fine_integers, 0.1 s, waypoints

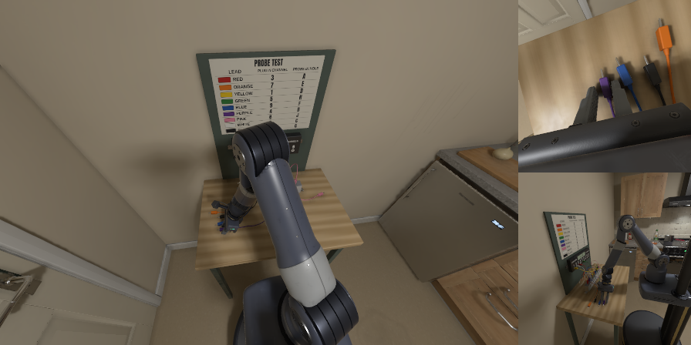R 411 247 878, 0 44 -90, 100 0 0, 24. Base. Head -8 45. Camera 22 143 1609, 70 -10 -71, -14 -99 0
41133,24695,87797,-19732,-19639,-4570,2376,0,0,0,-1382,7856

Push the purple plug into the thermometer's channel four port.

41207,24698,87484,-19738,-19646,-4597,0,-20,-31,6,-1372,7873
